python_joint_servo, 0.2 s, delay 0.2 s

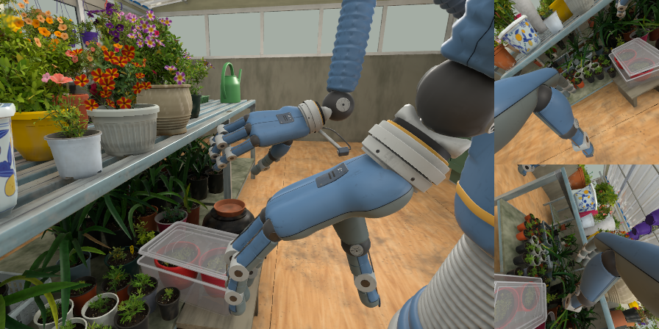R joints 124 -11 15 113 8 59 -50, 761 -78 481, 65 -27 -71, 65 68 33, 115, tips 27 5 198, 37 146 200, 7 146 200, -22 147 194. L joints 131 28 12 127 22 37 -45, 591 300 417, 0 0 -100, -100 0 0, 154, tips 26 17 196, 37 -167 198, 7 -168 200, -22 -169 194. Torso joints 54. Camera 620 641 712, 16 -94 -30, -99 -16 -1
right.servo_j([2.160, -0.189, 0.262, 1.970, 0.144, 1.034, -0.876])
right.gripper.move(0.115)
right.move_thumb(0.027, 0.005, 0.198)
right.move_index(0.037, 0.146, 0.200)
right.move_middle(0.007, 0.146, 0.200)
right.move_ring(-0.022, 0.147, 0.194)
left.servo_j([2.278, 0.486, 0.203, 2.225, 0.387, 0.640, -0.793])
left.gripper.move(0.154)
left.move_thumb(0.026, 0.017, 0.196)
left.move_index(0.037, -0.167, 0.198)
left.move_middle(0.007, -0.168, 0.200)
left.move_ring(-0.022, -0.169, 0.194)
torso.move(0.054)

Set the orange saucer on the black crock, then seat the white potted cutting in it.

right.servo_j([2.242, -0.195, 0.381, 1.959, 0.019, 0.996, -1.131])
right.gripper.move(0.116)
right.move_thumb(0.027, 0.004, 0.198)
left.servo_j([2.277, 0.485, 0.204, 2.225, 0.387, 0.642, -0.792])
